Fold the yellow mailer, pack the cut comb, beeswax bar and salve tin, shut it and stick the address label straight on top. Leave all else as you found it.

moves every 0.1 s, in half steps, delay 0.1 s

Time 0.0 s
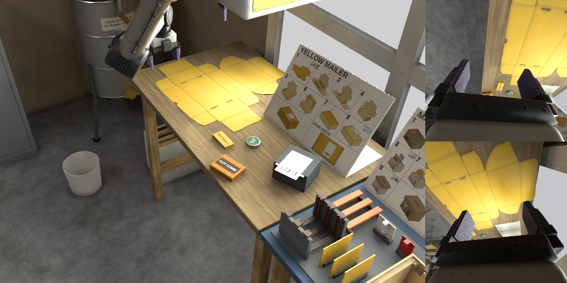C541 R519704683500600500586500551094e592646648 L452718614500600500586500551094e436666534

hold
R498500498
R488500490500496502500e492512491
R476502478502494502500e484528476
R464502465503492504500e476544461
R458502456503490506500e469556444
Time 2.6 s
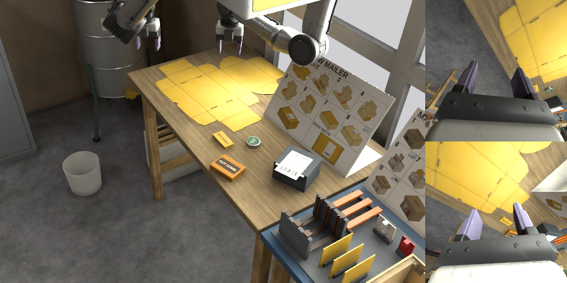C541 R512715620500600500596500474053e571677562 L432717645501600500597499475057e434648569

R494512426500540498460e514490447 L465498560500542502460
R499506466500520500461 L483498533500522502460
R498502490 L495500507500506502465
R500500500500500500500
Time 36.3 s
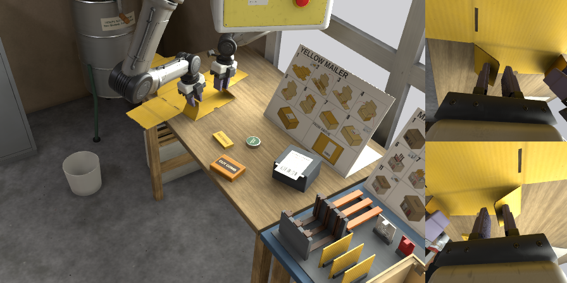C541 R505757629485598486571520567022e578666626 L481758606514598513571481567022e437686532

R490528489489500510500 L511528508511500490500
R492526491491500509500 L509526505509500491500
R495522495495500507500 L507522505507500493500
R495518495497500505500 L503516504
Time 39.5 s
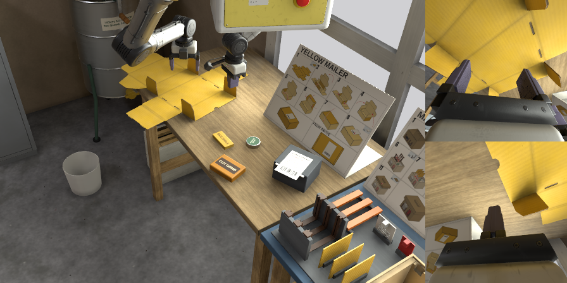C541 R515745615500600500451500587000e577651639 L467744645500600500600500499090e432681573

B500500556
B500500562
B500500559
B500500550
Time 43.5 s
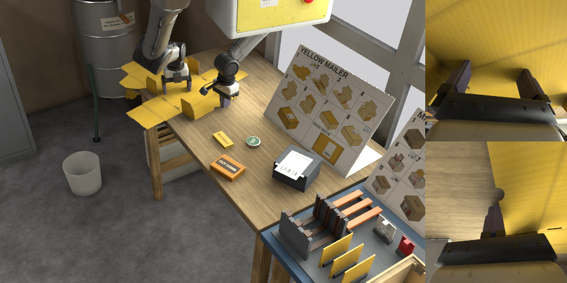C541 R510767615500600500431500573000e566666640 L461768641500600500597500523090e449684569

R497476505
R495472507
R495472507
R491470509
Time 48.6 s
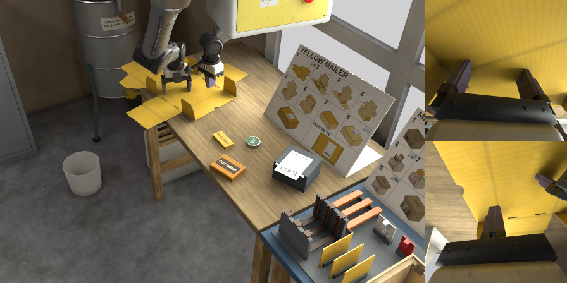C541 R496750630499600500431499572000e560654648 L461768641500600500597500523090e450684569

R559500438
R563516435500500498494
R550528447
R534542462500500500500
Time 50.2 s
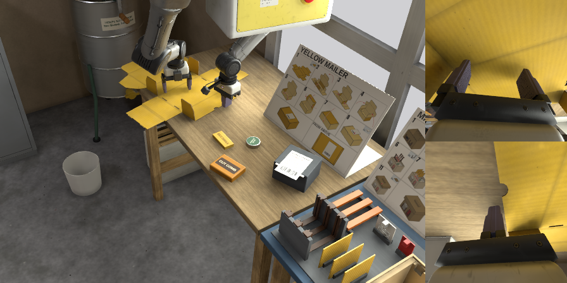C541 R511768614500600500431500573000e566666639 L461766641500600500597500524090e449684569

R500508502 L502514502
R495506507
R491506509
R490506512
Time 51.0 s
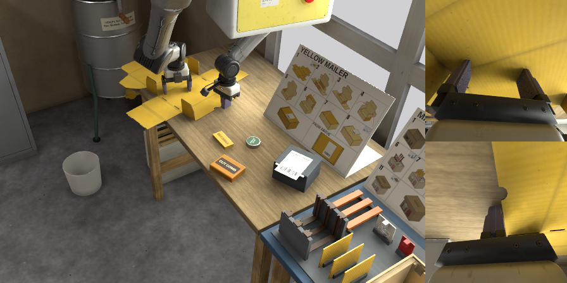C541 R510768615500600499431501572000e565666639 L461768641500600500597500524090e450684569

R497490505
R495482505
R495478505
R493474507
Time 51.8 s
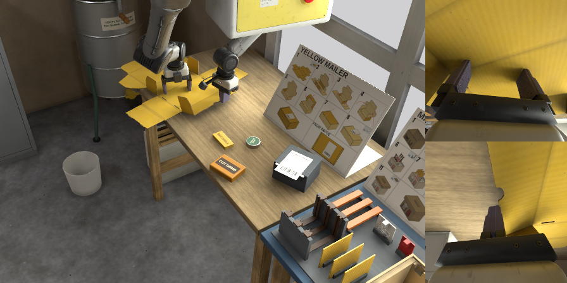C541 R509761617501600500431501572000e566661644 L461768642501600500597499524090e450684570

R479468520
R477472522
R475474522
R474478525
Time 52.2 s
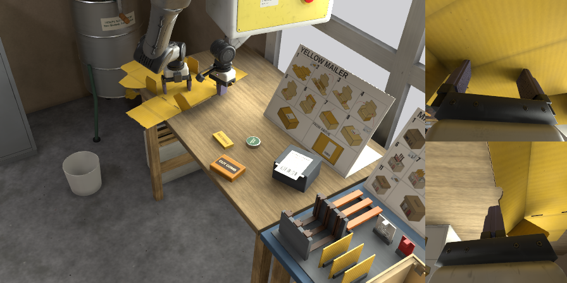C541 R506754620501600500431501572000e565658646 L461768642500600500597500524090e450684570

R474484525500500502530e483482509
R488490512
R500494498500500502540
R505498493500500502540
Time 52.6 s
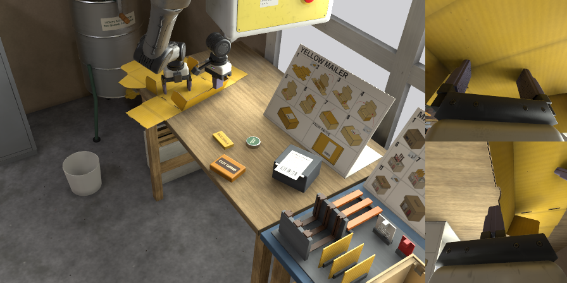C541 R503751624501600500431501572000e563655648 L461768642500600500597500524090e450684570

R500500498500500502540
R496502501500500502540
R498504500500500500532
hold
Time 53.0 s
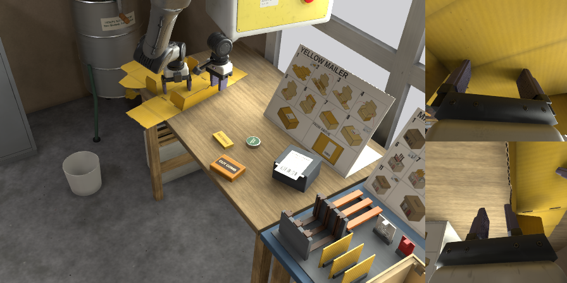C541 R503750623500600500431500572037e564655648 L461768642500600500597500524090e450684570

hold
hold
hold
R500510500
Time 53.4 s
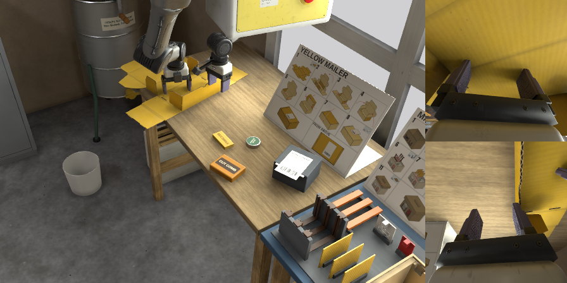C541 R503750623500600500431500572059e564655648 L461768642500600500597500524090e450684570

R500518500
R502532500
R502542500
R502548500
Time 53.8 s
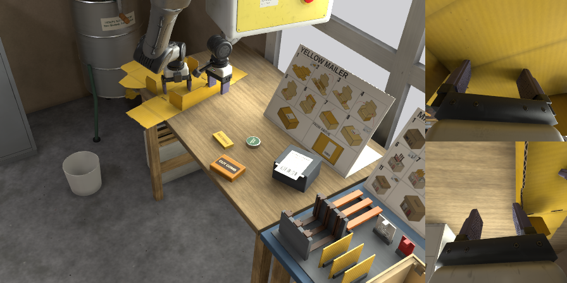C541 R503754623500600500431500572059e563657646 L461768642500600500597500524090e450684570

R505560495
R505552495
R503500491498500498500 L501502494
R488460500
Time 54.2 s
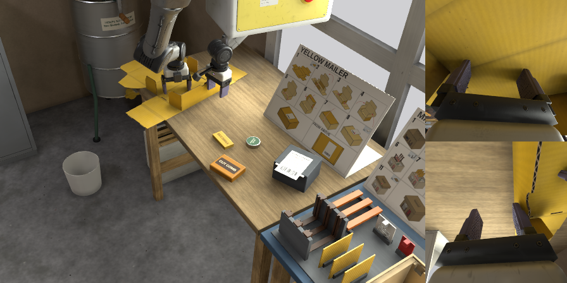C541 R502761623498600502431497572059e563660644 L461768642500600500597500524090e450684570

hold
hold
hold
R500498502500500500500
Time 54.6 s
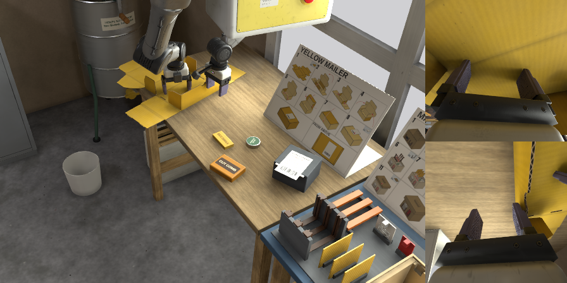C541 R501756624496600503431495572059e563658645 L461768641500600500597500524090e450684569

R500492500500500498500 L500504498
R504480497495498495500 L500508498
R504468497493496493500 L500512498
R502460502
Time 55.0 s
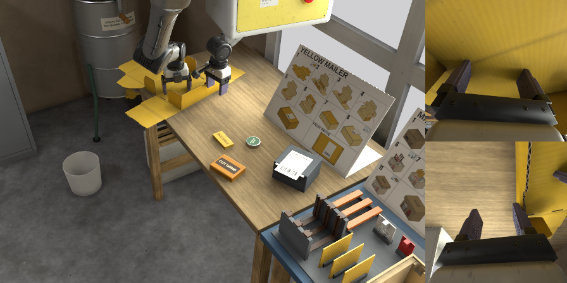C541 R502753623499600501430499571059e563656647 L461768641500600500597500524090e450684569

R499462508
R496478515
R492494515
R492504513
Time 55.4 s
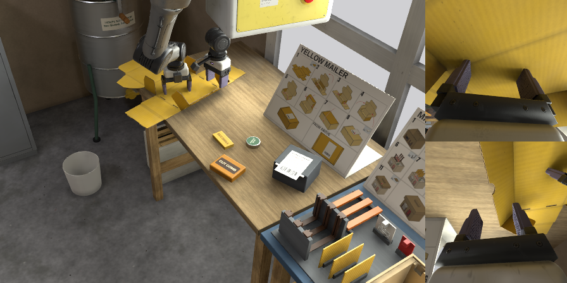C541 R502747625500600500429500571059e564653650 L461768641500600500597500524090e450684569

R493506509
hold
hold
hold
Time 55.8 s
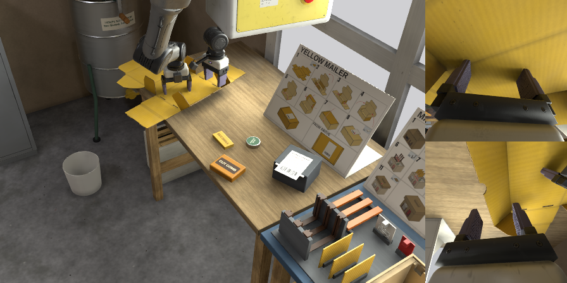C541 R500747627500600500429500571059e563653649 L461768641500600500597500524090e450684569

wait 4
R502526498e490510487
R501550496e486524476
R499550496e488528476
R500536502e491520481
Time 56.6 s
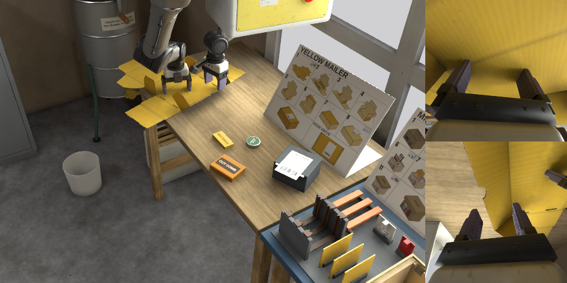C541 R500753627500600500429500571059e561656647 L461768641500600500597500524090e450684570

R495518507
R493506509500500500490
R493494509
R493486509500500500478
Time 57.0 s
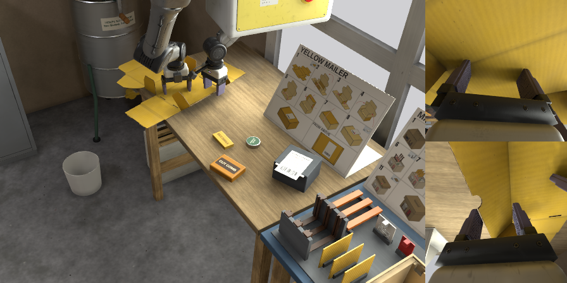C541 R499758628500600500429500571059e559658644 L461768641500600500597500524090e450684570

R490480512
R486478514500500500470
R483482519
R483486519500500500478
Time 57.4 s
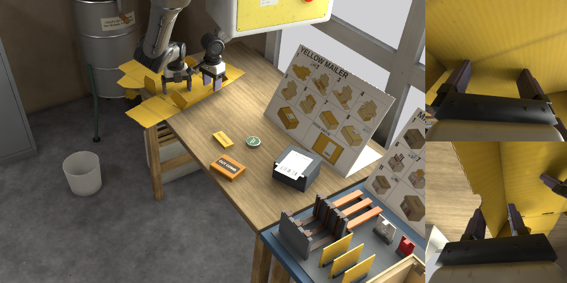C541 R496753630500600499429501571036e558656645 L461768641500600500597500524090e450684570

R483490519
R484496517502500500491
R493514509
R500530500500500502486
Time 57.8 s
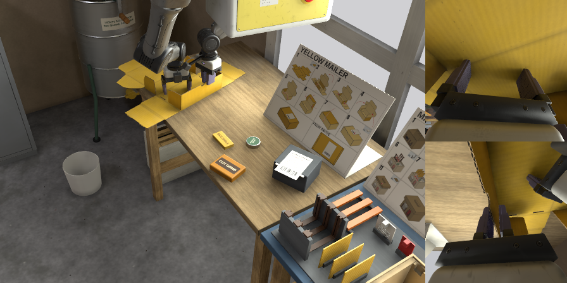C541 R493752634500600500429500571013e556655645 L461768641500600500597500524090e450684570

R505528495
R506518497
hold
hold
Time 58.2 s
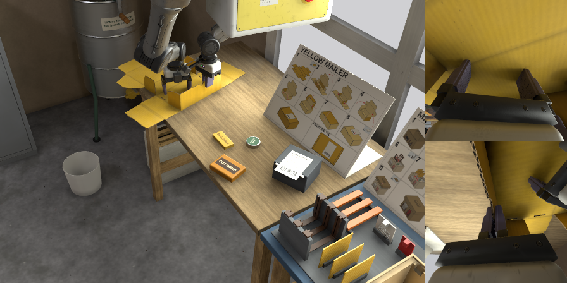C541 R493755633500600500429500571002e556657643 L461768641500600500597500524090e450683570

R504506499 L500486498
R504500499 L500464498500502500500
R504498499 L492464501500514500500
L486480500500528500500
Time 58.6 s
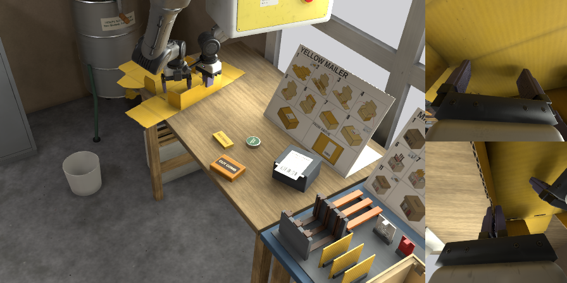C541 R493755633499600500429499571002e556657644 L461763641500600500598500522090e447684567

R501500496 L484490499500534500500
R500502490 L484492501500534500500
R501502484 L484492501500534500500
R503500479 L484490499500534500503
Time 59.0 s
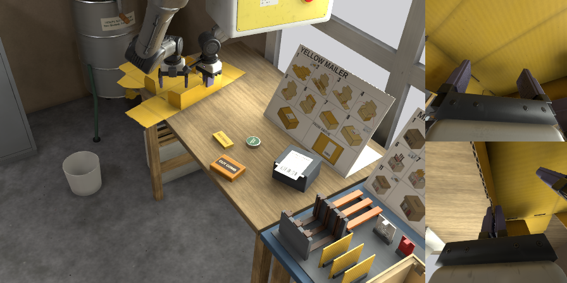C541 R493755632499600500430499571002e556657643 L457761641500600500600500497090e442682567

R505500479e494498501 L483492497500534500500
R505502479 L484494499500534500500
R504502485 L482494501500534500500
R502502488 L480496499500534500500
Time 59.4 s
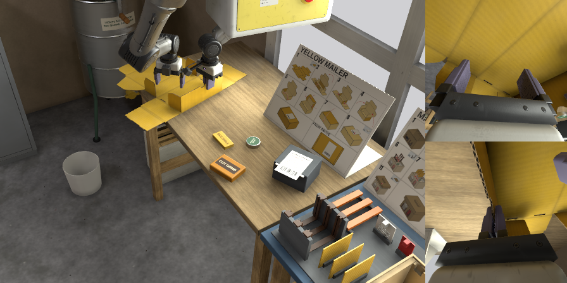C541 R494755628499600500430499571002e556657644 L453759641500600500596500471093e438680567

R501504494 L480498499500534500500
R501508496 L479502497500534500500
R502510498 L477504498500532500500
R502512498 L475506498500532500500
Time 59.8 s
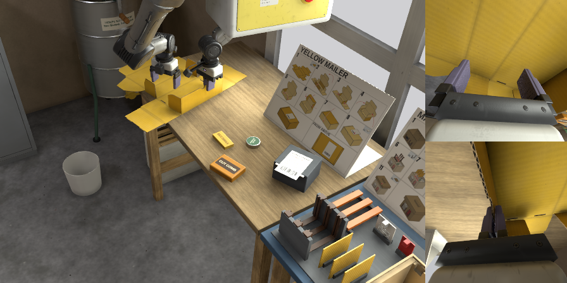C541 R494755627499600500430499571002e556658643 L449758641500600500585500447093e434678567

L475506498500532500500
R502514498500500498500 L477506498500528500500
L486504498498516500500
L496502499
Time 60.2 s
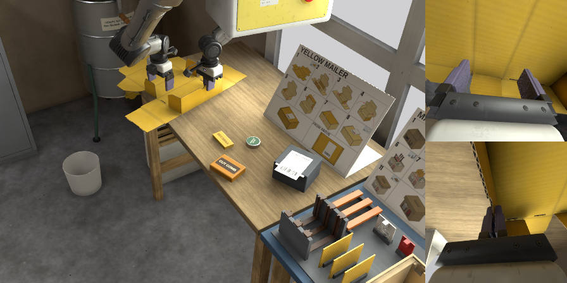C541 R494755627499600500430500571002e556658643 L444760640500600500572501431093e432676568

L500500498500500500500
hold
L497502494
L483502482
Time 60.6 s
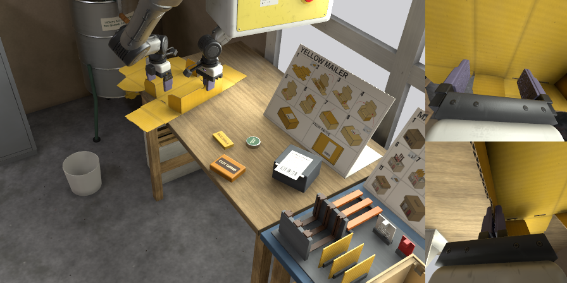C541 R494755627499600500430500571002e556658643 L444760640500600500571500429093e432676568

L466504467500502500500
L461508460
L468510463
L485506472
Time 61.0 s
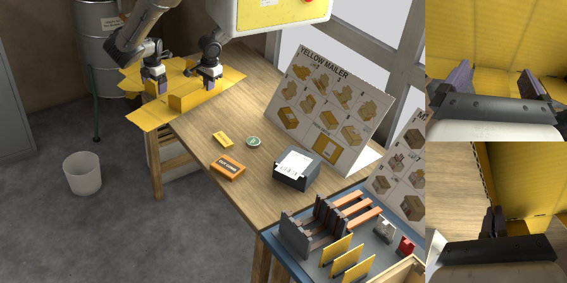C541 R494755627499600500430500571002e556658643 L438761635500600500570500429093e428676563

L503502481
L510494488
L512488486
L515484481
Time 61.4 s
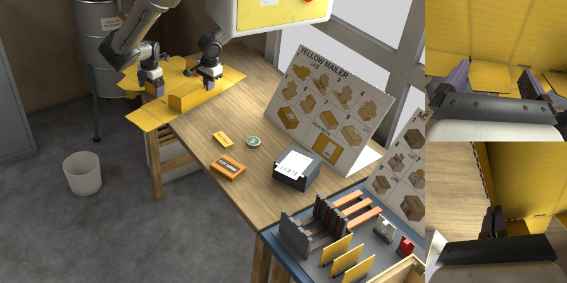C541 R494755627500600500429500571002e556658643 L436760631499600501570501429094e425676558

L517482481
L521478478
L524478474498500498496
L525482470e485494482
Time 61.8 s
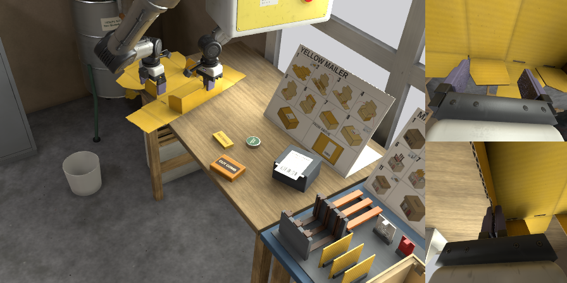C541 R494755627500600499428500570002e556658643 L439755629499600501570502429094e422675554

L529484469498500498491
L529488469
L531492467495500497488
L531498467
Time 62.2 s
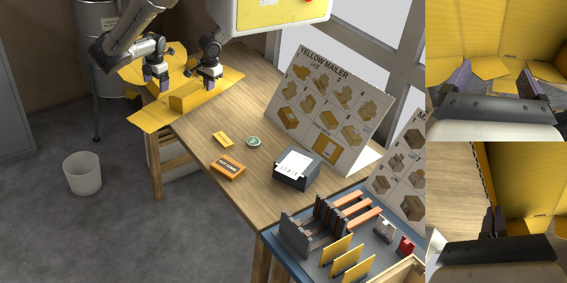C541 R494755627500600499428501569002e556657643 L443750624498600502570503429082e419674550

L531504465
L531508465
L531512465
L529516467
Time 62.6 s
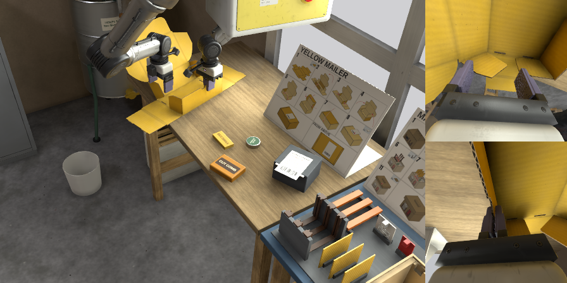C541 R494755627500600499428501569002e556657643 L448748619498600502570503429081e419675547

L525520470
L520524474
L517526477
L511526482
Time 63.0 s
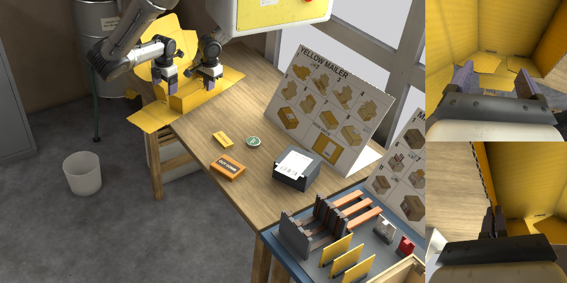C541 R494755627500600499428501569002e556657643 L452748616497600503571504429080e420676544

hold
hold
hold
L506522487493498495492
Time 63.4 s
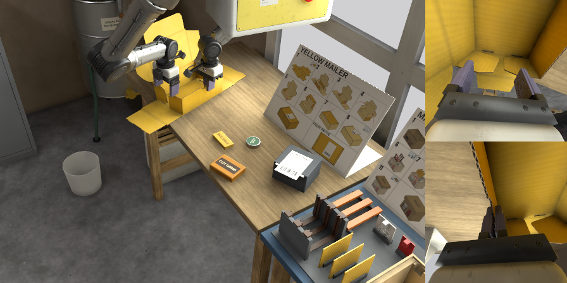C541 R494755627500600499428501569002e556657643 L453749615497600503570504429080e420676544

L508522485493498495488
L507522483493498493500
L506520485
L506516487495496495500
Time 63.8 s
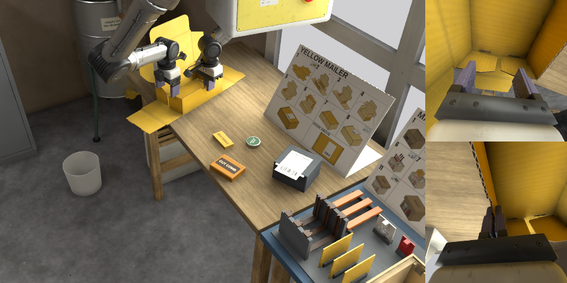C541 R494755627500600499428500569002e556657643 L455750614498600502571503430068e421676543

L504514487
L506514487496498499500
hold
hold
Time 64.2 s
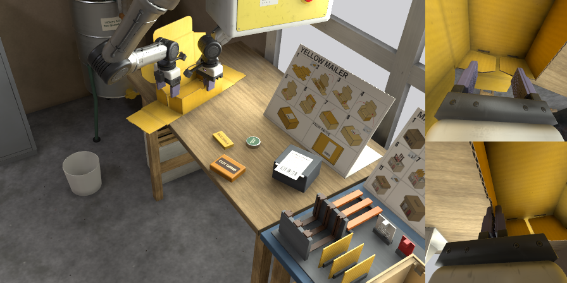C541 R494755627500600499428500569002e556658643 L455750613499600501573502431067e421677543

R500512500502506500518
R500508500
R500506500
R502498502
R510468511
R522438523500508500500
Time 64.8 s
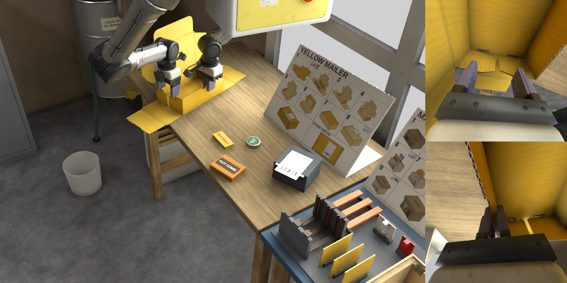C541 R495754627500600500429500570017e557656645 L455750613499600501573501431067e421677543

R535444551500526500493
R544466570500546500488
R550486581500560500500e559484525
R548498587498564500481e553490518
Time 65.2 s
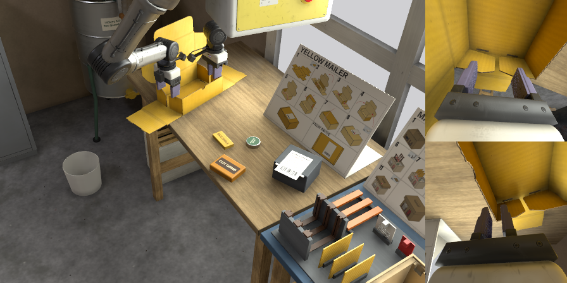C541 R502744640500600500448500585014e569650653 L455750613499600501573501431067e421677543

R546506586498564500500e546498509
R546514582500564500500
R543522578500564500500
R541530577500564500500
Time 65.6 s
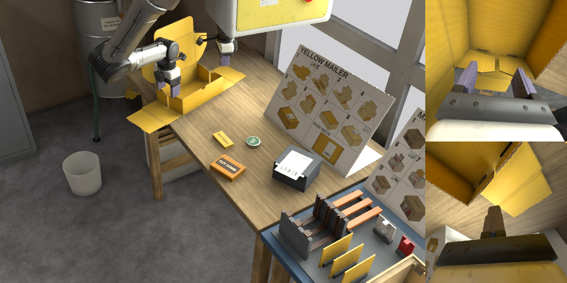C541 R512746659500600500495500600000e578651653 L455750613499600501573501431067e421677543

R538536573502564500500
R538540571502564500500
R538540571500564500500
R535540567500560500500
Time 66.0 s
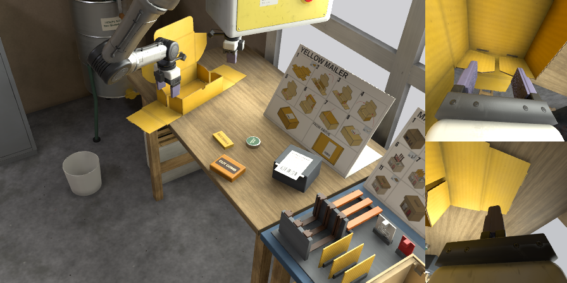C541 R520753675500600500543500590000e578657649 L455750613499600500573501431067e421677543

R527544552500546500500
R515544532500530500500
R508530513502514500500
R502510502502504500500
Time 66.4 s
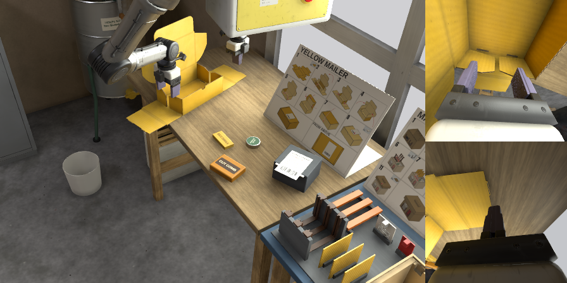C541 R525762686500600499569501573000e570662644 L455750613499600500573501431067e421677543

hold
hold
hold
R502502498
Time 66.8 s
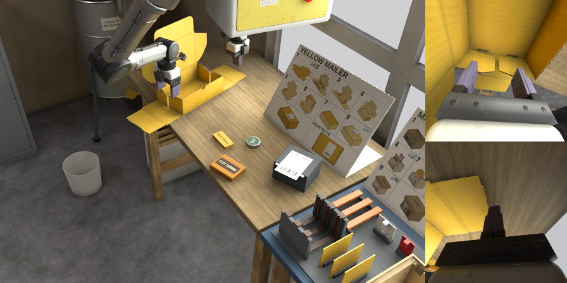C541 R525762686500600500569500572000e570662644 L455750613499600500573501431067e421677543

R503508495
R505520491
R505528491500502500500
R503526495
